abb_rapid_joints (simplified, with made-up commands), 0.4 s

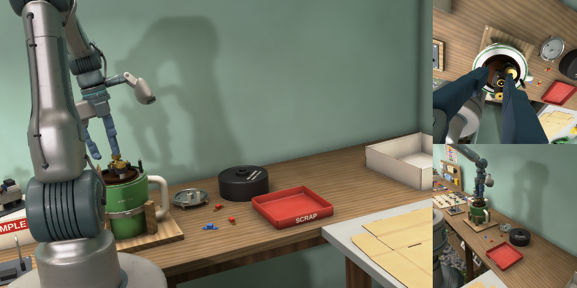R joints -13 11 114 -10 59 166, 457 64 235, -4 -15 -99, 53 -84 11, 32. Torso joints 171. Camera -866 -457 681, 93 17 -31, 15 -98 -10
MoveAbsJ [-13.1,11.3,114.4,-9.5,58.7,166.4], v10, fine, tool0;
g_MoveTo 31.9;
Set_torso [170.9];

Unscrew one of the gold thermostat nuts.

MoveAbsJ [-11.0,12.0,114.3,-9.6,58.5,164.2], v40, fine, tool0;
